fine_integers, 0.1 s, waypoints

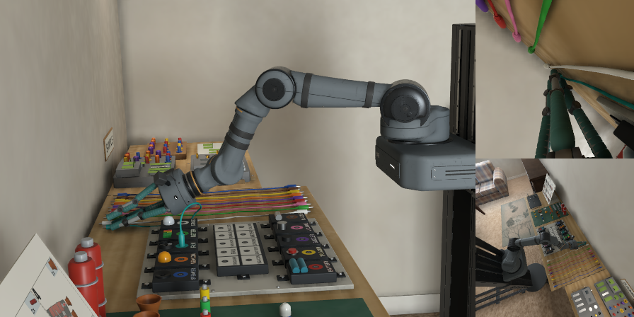R 813 13 19, 92 -2 -40, -40 1 -92, 15. Camera 596 1640 515, -5 -98 -21, -100 6 -3
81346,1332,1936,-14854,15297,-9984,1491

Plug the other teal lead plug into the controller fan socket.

81011,1845,6932,-14933,15356,-9986,66
